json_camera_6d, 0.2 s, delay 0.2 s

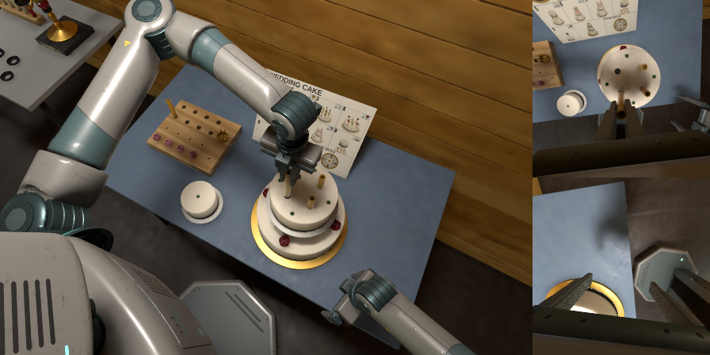R 216 341 900, -7 35 93, -69 66 -30, 128. L 57 2 806, 3 45 89, 88 42 -24, 17. Base. Camera 1116, -3 -44 -90
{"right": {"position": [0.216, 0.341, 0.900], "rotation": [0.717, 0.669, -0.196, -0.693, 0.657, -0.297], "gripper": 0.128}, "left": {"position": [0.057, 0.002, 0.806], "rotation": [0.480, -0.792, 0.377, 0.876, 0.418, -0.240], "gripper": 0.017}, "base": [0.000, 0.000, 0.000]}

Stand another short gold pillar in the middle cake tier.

{"right": {"position": [0.216, 0.341, 0.900], "rotation": [0.717, 0.668, -0.198, -0.693, 0.657, -0.296], "gripper": 0.128}, "left": {"position": [0.059, 0.010, 0.823], "rotation": [0.481, -0.792, 0.376, 0.876, 0.418, -0.240], "gripper": 0.009}, "base": [0.000, 0.000, 0.000]}
